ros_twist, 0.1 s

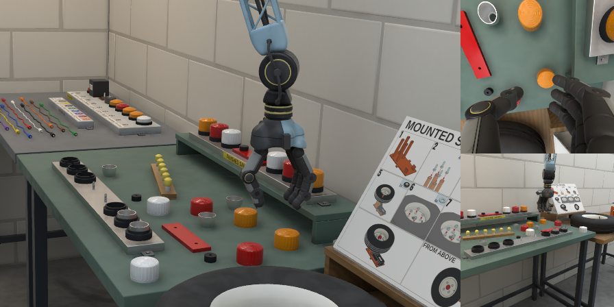R 640 -394 967, 3 -2 -100, 90 -44 4, 54, tips 0 -39 176, 30 37 178, 0 38 178, -30 37 178. Camera -478 -1518 1448, 64 73 -24, 76 -65 5

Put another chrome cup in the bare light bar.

twist: {linear: {x: 0.153, y: -0.173, z: 0.001}, angular: {x: -0.04, y: -0.05, z: -0.06}}
gripper: {position: 0.054}
thumb: {thumb_x: 0.000, thumb_y: 0.000, thumb_z: 0.000}
index: {index_x: 0.000, index_y: 0.000, index_z: 0.000}
middle: {middle_x: 0.000, middle_y: 0.000, middle_z: 0.000}
ring: {ring_x: 0.000, ring_y: 0.000, ring_z: 0.000}
